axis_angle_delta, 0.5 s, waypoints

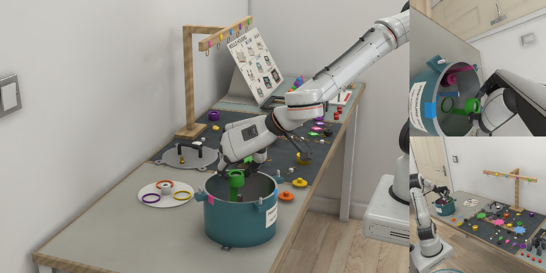R 497 354 142, 36 -44 -83, 77 64 0, 22, tips 22 36 176, 22 95 178, 9 64 89, -15 60 80, -31 59 73. Base. Camera -49 1576 790, 43 -82 -37, -89 -45 -3

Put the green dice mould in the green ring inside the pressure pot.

position: 0.0 0.0 -0.8; rotation: 0.79 0.23 0.56 0.4; gripper: 0.7; thumb: 0.0 1.3 -0.3; index: 0.2 -1.4 -0.3; middle: 0.0 0.0 0.0; ring: 0.0 0.1 0.0; little: 0.1 0.0 0.0
base: 0.0 0.0 0.0
